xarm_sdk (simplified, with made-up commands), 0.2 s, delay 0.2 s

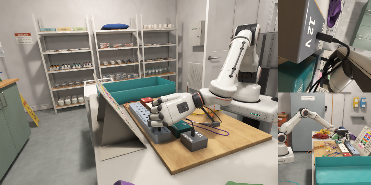R 839 -63 84, 13 -89 -43, 99 15 0, 0, tips 22 54 155, 26 79 157, 9 65 88, -15 62 79, -32 60 72. Base. Camera 1209 407 388, -53 -80 -29, -82 57 -6
arm.set_servo_cartesian([838.5, -62.5, 84.3, 179.5, 64.7, 98.0])
arm.set_gripper_position(0)
arm.move_thumb(22.4, 53.7, 154.7)
arm.move_index(25.9, 78.6, 157.3)
arm.move_middle(9.4, 64.7, 88.1)
arm.move_ring(-14.5, 61.9, 78.9)
arm.move_little(-31.9, 60.0, 71.9)
base.move(0.0, 0.0, 0.0)

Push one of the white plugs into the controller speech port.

arm.set_servo_cartesian([838.6, -61.9, 81.5, 180.0, 64.7, 98.4])
arm.move_thumb(27.6, 74.6, 143.6)
arm.move_index(30.5, 58.7, 144.9)
arm.move_middle(9.4, 63.8, 89.1)
arm.move_ring(-14.5, 60.9, 78.8)
arm.move_little(-30.9, 59.1, 71.9)
